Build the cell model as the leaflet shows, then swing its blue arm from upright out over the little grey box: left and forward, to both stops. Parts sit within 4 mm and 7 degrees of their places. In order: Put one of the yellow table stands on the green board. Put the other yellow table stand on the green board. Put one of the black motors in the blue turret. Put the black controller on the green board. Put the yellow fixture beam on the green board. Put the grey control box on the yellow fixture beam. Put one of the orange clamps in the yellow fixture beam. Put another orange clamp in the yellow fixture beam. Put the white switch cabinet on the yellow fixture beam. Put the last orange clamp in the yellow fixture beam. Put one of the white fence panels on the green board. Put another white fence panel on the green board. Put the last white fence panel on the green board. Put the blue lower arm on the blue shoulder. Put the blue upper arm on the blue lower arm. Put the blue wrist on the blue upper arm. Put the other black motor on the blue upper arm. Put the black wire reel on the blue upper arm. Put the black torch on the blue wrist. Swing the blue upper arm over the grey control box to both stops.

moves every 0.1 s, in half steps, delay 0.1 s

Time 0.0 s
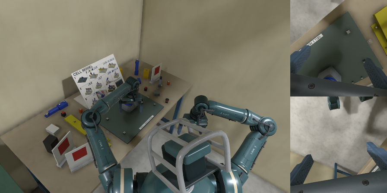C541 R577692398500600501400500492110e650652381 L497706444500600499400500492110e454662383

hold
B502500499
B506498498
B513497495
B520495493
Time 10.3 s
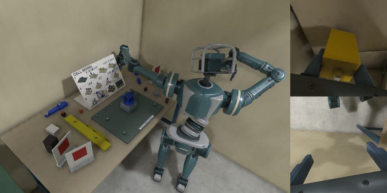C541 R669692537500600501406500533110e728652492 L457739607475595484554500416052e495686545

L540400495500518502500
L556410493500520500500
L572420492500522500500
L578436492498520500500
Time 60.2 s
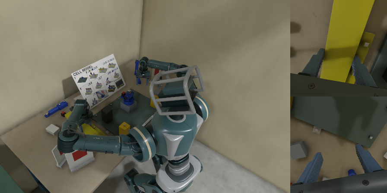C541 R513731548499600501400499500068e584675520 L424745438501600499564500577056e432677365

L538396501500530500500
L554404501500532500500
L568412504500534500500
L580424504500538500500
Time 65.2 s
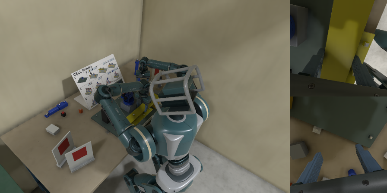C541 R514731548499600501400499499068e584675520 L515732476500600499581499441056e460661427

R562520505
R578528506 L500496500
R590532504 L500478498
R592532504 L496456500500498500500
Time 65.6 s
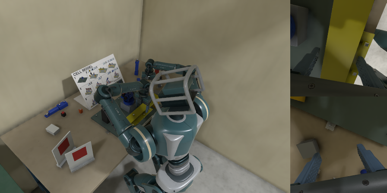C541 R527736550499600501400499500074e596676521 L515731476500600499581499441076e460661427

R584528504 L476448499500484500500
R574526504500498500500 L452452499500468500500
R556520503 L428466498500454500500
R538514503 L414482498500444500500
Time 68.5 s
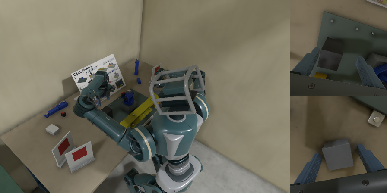C541 R548755551499600500400499499074e616684520 L449720474500600500554500584076e443657400

hold
hold
R500500500500502500470
hold
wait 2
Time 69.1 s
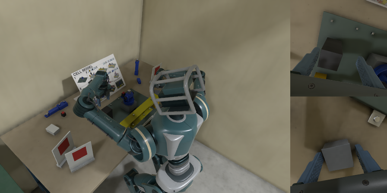C541 R548755551499600500400499500062e616684520 L449720474500600500554500584076e443657400

hold
hold
R498488498
R498470498500500500496
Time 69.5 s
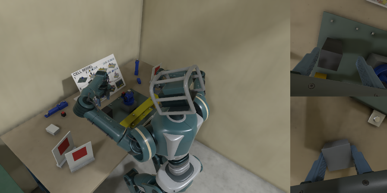C541 R548755551499600500400499500047e616684520 L449720474500600500554500584076e443657400

R486448488502502500500
R471432469500506500500
R453428453500510498500
R443432445500512498500
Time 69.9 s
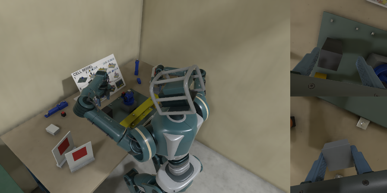C541 R544743547499600501400499503047e615681520 L449720474500600500554500584076e443657400

R437436441500514500500e458464501
R435440436500516500500e454462499
R436442434498518500500e452462497
R436444432498518500500
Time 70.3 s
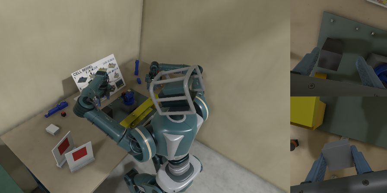C541 R533731536499600501401499512047e607674520 L449720474500600499554500584076e443657400

R438446431500518500500
R440448427500518500500
R444452423500520502500
R448458417500520502500
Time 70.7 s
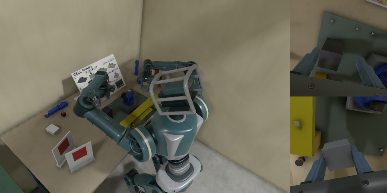C541 R518719518500600501404500527047e595666518 L449720474500600500554500584076e443657400

R454466411500520500500e448464481
R456470405498518500500e449462477
R462478401498518500500
R468484399500518502500
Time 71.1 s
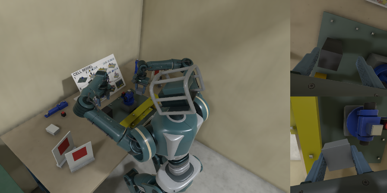C541 R509712499500600501408499540047e584659514 L449720474500600500554500584076e443657400

R476492397500518500500
R480496394500518500500
R482502394498516500500
R482506394498514502500e451474461
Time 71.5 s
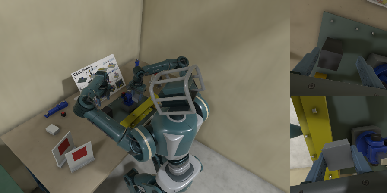C541 R504711477500600501414499552047e574653509 L449720474500600499554500584076e443657400

R484514404500512502500
R488528418500510500500
R491536444
R497540474498502500500
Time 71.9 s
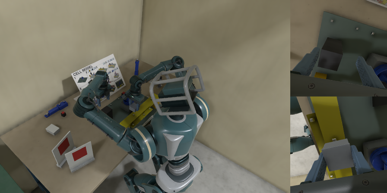C541 R501715458500600501419499558047e564649501 L449720474500600500554500584076e443657400

R500530494
R500514500
hold
hold
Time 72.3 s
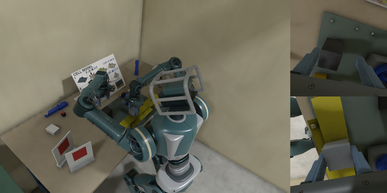C541 R501720456499600501419499559047e560651500 L449720474500600500554500584076e443657400

hold
R502504502502500498500
R504508502504502498500
R502510500504502498500
R502510500
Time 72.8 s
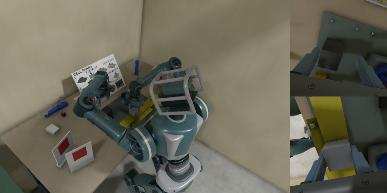C541 R501721456500600502419499559047e560651500 L449720474500600500554500584076e443657400

R502512500502500500500
R500512500
R500512498
R500510500
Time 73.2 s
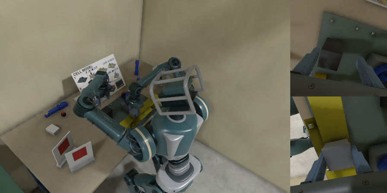C541 R501723456501600503420498560047e559652500 L449720474500600500554500584076e443657400

R500512500
R500512502
R500512500
R500510500
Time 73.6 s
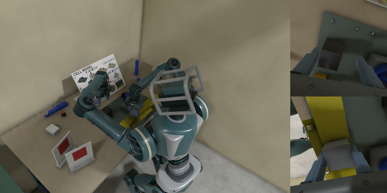C541 R501726456500600503420498559047e559653500 L449720474500600500554500584076e443657400

hold
R500500500
hold
hold
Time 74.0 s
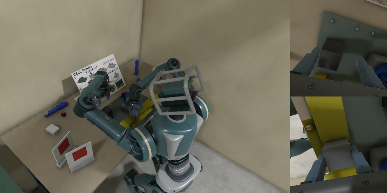C541 R501726456500600503420498560047e558653500 L449720474500600500554500584076e443657400

hold
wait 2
R500500500500500500521 L482508504502500502470
L460518509502500504500
L434532512504500508500
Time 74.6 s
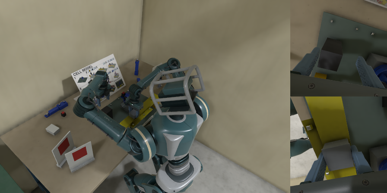C541 R501726456500600503420498560048e558653500 L449720474500600500554500584076e442658400

R500496502 L418540518508500512500
R500478500 L408544520512498516500
R502460502 L404546520512498518500
R514450514500502500500 L402546520512500518500
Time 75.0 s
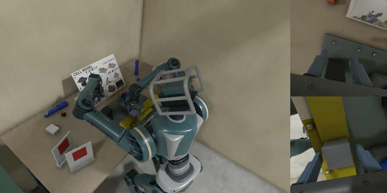C541 R501724456500600503420498560068e559652500 L431728478492600505554500584046e440663401

R529450533500504500500 L403546522512500518500
R551464555500506500500 L410542520512500516500
R566478572500508500500 L420536518508500514500
R574492580500510498500e597506540 L440528515506500510500
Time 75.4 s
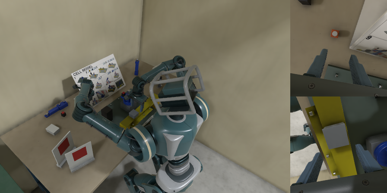C541 R507715463500600503421498562068e569649504 L411738482480597512553500585046e438670403

R574498580498512498500e601510534 L460518511504500506500
R576500580500512498500 L478508503
R576498580500512500500
R574500580500514500500
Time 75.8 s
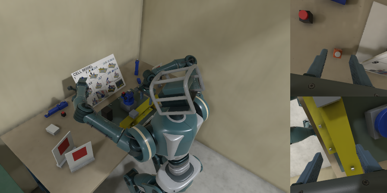C541 R523714480501600503426499568068e590652511 L402742483475596514553501585046e438674405

R574502582500516500500
R572504584500516498500e594532502
R570506584500516498500e586532496
R564508588500516500500e576536494
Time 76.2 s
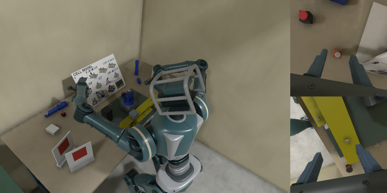C541 R536714495500600502433498574068e611659514 L402742484475596515553501585046e438674405

R562512589500516500500e568538492
R558516591500516500500
R556520593502516498500
R552524595502516498500
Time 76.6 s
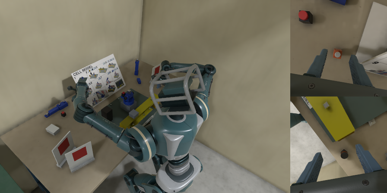C541 R551716516500600501443499582068e627667512 L402742484475596515553501585046e438674405

R546526597500516500500
R542528597500516500500
R538530599500516500500
R534534599502514500500e496508504 L500502500
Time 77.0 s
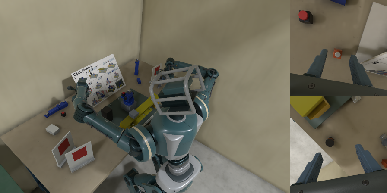C541 R561721536500600501453499589068e632674512 L402742484475596515553501585046e438674405

R532536599502514500500e488504508
R530534599502514500500e480506512
R530536599502514500500e472506515
R530538601502512500500
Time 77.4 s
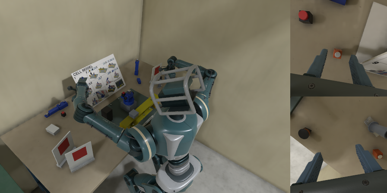C541 R568728557500600500463500593068e630676513 L402742484475596515553501585046e438674405

R530536601502512500500
R528536599500510500500
R526534597502508500500
R520528582502506500500
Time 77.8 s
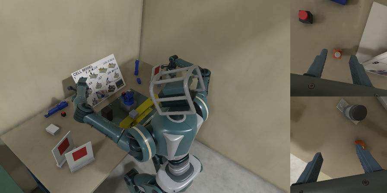C541 R574735575500600500471500596068e621678518 L402742484475596515553501585046e438674405

R515522562502506500500
R505512534
R500504512
hold
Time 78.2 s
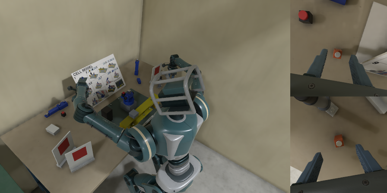C541 R579741591500600500475500597068e608683521 L402743484475596515553501585046e438674405

hold
hold
hold
R498498502
hold
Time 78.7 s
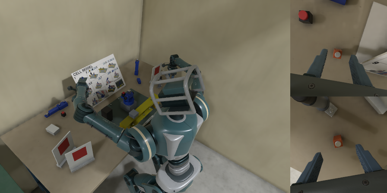C541 R579741591500600501475499597068e608683521 L402742484475596515553501585046e438674405

hold
hold
L500520502
L500540502500498500500
